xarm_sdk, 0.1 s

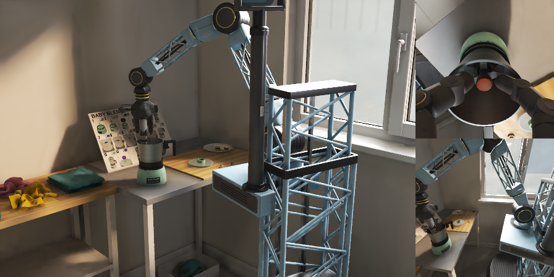R 610 316 201, 0 -1 -100, 91 -41 0, 27, tips 0 -26 176, 30 122 160, 0 24 178, -30 121 160. Base. Camera -1301 1128 776, 83 -49 -27, -51 -86 0
arm.set_servo_cartesian([609.7, 315.6, 201.2, 179.8, 0.4, 66.1])
arm.set_gripper_position(151)
arm.move_thumb(0.0, -26.3, 175.8)
arm.move_index(30.3, 121.7, 159.7)
arm.move_middle(0.0, 24.1, 178.3)
arm.move_ring(-30.3, 121.1, 160.3)
base.move(0.0, 0.0, 0.0)

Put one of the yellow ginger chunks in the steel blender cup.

arm.set_servo_cartesian([609.7, 315.7, 203.7, 179.8, 0.4, 66.0])
arm.set_gripper_position(154)
arm.move_thumb(0.0, -26.9, 175.8)
arm.move_index(30.3, 124.9, 157.1)
arm.move_middle(0.0, 24.4, 178.3)
arm.move_ring(-30.3, 125.0, 156.8)
